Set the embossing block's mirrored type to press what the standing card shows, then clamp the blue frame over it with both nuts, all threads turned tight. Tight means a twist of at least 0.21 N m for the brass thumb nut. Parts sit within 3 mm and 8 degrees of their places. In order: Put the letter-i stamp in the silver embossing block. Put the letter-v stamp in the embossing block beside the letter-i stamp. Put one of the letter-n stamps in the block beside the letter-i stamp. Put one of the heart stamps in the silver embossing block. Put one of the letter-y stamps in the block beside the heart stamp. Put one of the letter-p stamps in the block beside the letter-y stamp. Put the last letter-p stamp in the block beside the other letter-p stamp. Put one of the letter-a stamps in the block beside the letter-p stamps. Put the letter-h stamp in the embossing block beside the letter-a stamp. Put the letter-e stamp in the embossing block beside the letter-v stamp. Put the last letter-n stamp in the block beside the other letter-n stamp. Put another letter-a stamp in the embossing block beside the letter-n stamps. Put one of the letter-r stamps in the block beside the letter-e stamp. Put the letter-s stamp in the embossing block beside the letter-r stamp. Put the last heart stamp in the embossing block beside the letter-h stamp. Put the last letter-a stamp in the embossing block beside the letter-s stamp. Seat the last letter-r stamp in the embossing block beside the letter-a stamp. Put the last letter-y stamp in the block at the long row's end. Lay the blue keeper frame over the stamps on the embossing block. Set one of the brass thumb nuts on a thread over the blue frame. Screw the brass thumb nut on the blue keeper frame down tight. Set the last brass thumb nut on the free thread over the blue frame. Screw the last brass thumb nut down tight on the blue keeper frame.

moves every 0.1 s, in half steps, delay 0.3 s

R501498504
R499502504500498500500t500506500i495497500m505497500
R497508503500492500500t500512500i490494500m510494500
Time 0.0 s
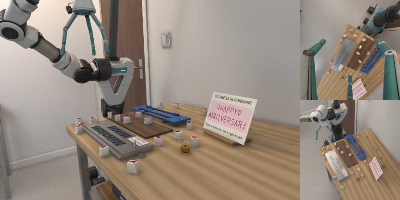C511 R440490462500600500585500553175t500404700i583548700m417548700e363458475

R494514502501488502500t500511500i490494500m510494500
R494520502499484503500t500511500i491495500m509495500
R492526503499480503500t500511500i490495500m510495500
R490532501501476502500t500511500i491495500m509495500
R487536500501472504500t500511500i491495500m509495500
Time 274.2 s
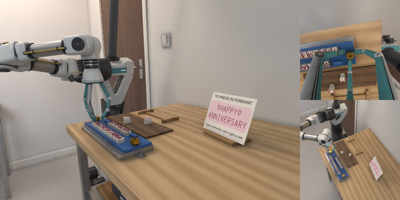C511 R442556462500600500489500599035t500476700i521512700m480512699e354492465

R501498502500370500500
R501498502499372498500
R501498504499372498500
R501498502500370500500e496510499
R501498502498370501500
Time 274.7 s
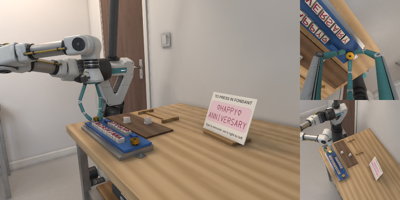C511 R442556462500600501415499552035t500476700i521512700m480512699e354492464

R501498502498370501500
R501496504500370500500e496510499
R501498504500370500500
R501498502500370500500e494506502
R501498502500370500500
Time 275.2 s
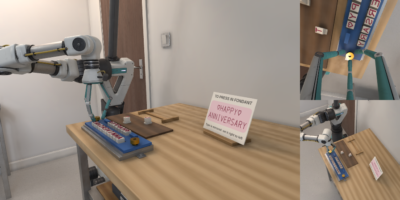C511 R442557462500600500415500448035t500476700i521512700m480512699e354494464

R501496502500370500500
R501498502500370500500e496508501
R501498502500370500500
R501496504500370500500t500504500i497498500m502499500
R501498504500370500500t500506500i496498500m504498500e498506501
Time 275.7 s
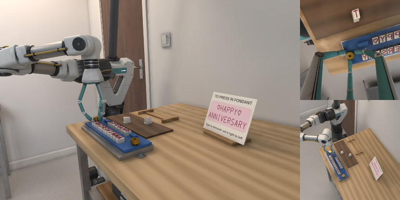C511 R442557462500600500499500400035t500476700i521512700m480512699e355495463

R501498502500376500500t500506500i496498500m504498500
R501498504500402500500t500505500i496498500m504498500
R501498504500436500500t500503499i498499499m501499499
R503498501500478500500t500506498i493496498m506496498
R503498501500516500500t500508497i491495497m509495497
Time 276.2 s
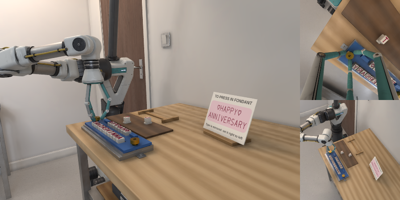C511 R442557462500600500577500436026t500481700i517510700m483510699e354496463

R501496502498562501500i492495497m509497497
R501496502498598501500t500510497i491495497m509496497e495494504
R501496502500620500500t500510497i489495496m510494497
R501496502500626500500t500511496i486495495m510492496
R501496502500628500500e497496503
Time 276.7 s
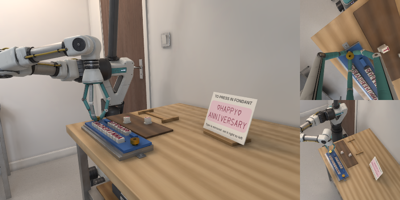C511 R442557462500600500580500440022t500482699i516508699m486509698e355496463

R503496501500628500500t500510497i488497496m508492497
R501496502500628500500t500511497i487496496m510491496
R501496502500628500500e495498504
R501496502498628501500t500507498i492498498m507494497
R501496502498628501500
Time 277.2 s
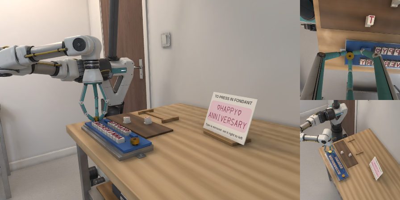C511 R442557462500600501495501400022t500483699i515508699m485509699e355495463

R501498502500628500500e495498504
R501498502500628500500
R501496502500628500500e493496505
R501496502500628500500
R501496502500628500500i491498497m508492497e493496505
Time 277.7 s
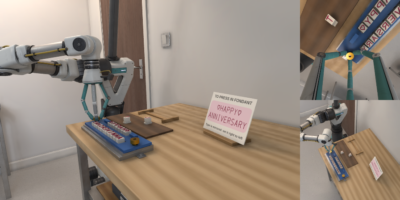C511 R442557462500600500419500441022t500482699i515508699m485509699e354494464

R499498504500628500500
R501496504498628501500t500507498i490497497m509492497
R501498504500628500500m509492496e497494503
R501496504500628500500t500508498
R501496504500628500500
